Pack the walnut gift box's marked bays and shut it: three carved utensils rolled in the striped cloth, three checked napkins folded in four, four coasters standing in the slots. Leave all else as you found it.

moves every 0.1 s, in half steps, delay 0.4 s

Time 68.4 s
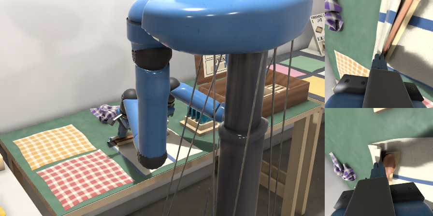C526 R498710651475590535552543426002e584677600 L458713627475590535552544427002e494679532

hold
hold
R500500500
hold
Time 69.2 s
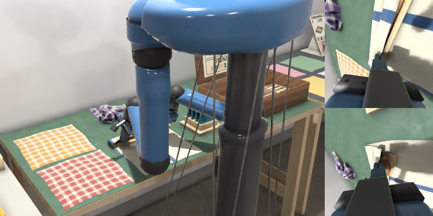C526 R500713649471587541550550429002e592675599 L460715625471587541550550429002e496679525

hold
hold
hold
hold
hold
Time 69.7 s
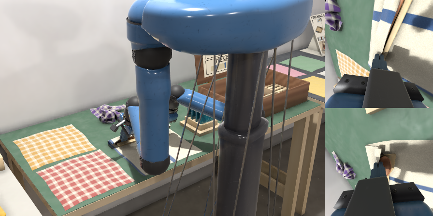C526 R500713649471587541550550429002e592675599 L460715625471587541550550429002e496679525

hold
hold
hold
R503500497 L501500498
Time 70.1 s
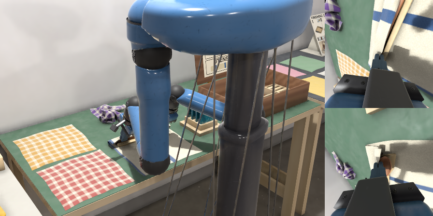C526 R500713649471587541550550429002e592675599 L460715625471587541550550429002e496679525

R504500493 L504500495
R510500486 L507498490
R514500481498500499500 L510498486499500497500
R518500476496500499500 L512500483497500497500
R519502472497500497500 L515502479496498499500
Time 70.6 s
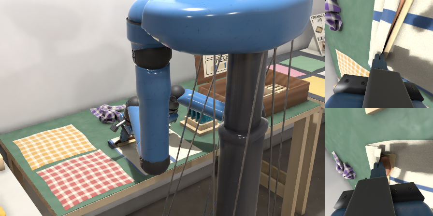C526 R501713648471587541550550429002e592675599 L460715624471587540550550429002e496679525

R519504472497500497500 L515504479496500499500
R519508472497500497500 L514506481495500496500
R518512474495500496500 L512510483495500496500
R517516478495500496500 L512512483497500497500
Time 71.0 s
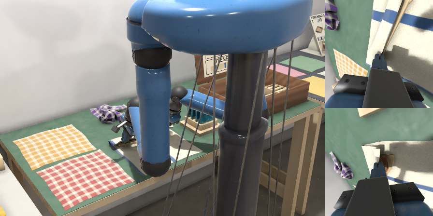C526 R504713644472588539551548429002e596674599 L463715621472588539551548428002e496679522

R511520485495500496500 L510514486495500496500
R507522490495500496500 L507514492495500496500
R504518495494500498500 L501510496497500497500
R503510499496500499500 L501506498
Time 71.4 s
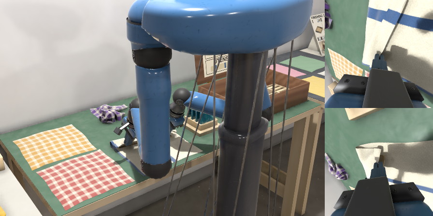C526 R508715638474589537552545427002e600673600 L466717617474590536552544427002e497679519

R503504499 L501504498498500499500
hold
hold
hold
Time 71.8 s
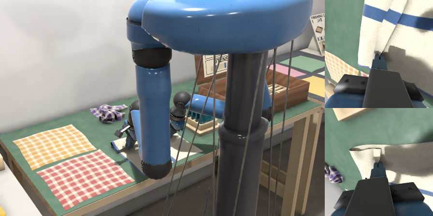C526 R509720636476591533553541425002e601672600 L467719615477591534553541426002e497679518

R500498500500500500522 L500498500500500500522
R501498498 L501496498
R504496495 L503496497
R506496495 L504496495
R504496495 L504494493
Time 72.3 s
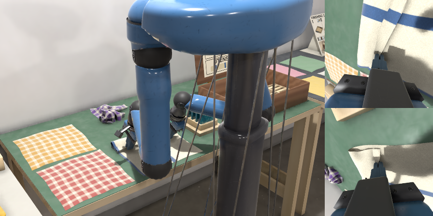C526 R509720636476591533553541425002e602672600 L467720615477592533553540425002e497679518

R504494495 L504494493
R504496495
R503498497 L503498499
R501498498 L503498499
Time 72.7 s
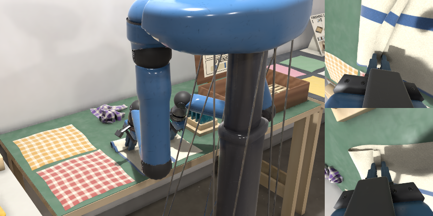C526 R510719635476591533553541425024e602672601 L467719614477592533553540425022e497679518

hold
hold
hold
R500490500e498492499 L500490500e501492498
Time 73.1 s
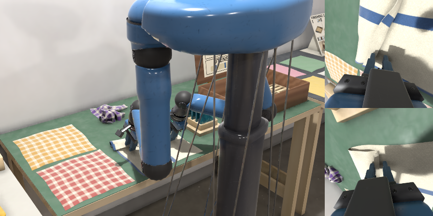C526 R511718634476591533553541425024e603671601 L468718613477592533553540425024e497679517

R500474500e498476499 L500474500e501474498
R500458500e497462501 L500458500e500462500
R500450500e497460501 L500450500e500458500
R500450500e497460501 L500452500e500460500
